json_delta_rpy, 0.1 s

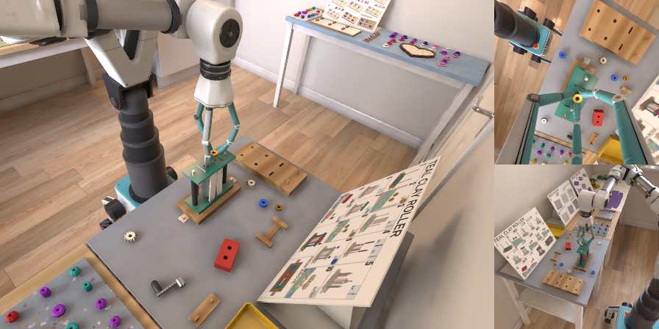R 467 -70 169, 1 -2 -100, 100 -6 1, 15, tips 0 -11 200, 12 8 200, -13 9 200. Base. Camera 835 -450 637, -41 60 -69, 76 64 10

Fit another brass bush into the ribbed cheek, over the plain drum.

{"arm": {"position": {"x": 0.1, "y": 0.2, "z": -2.0}, "grip": 0.00}}
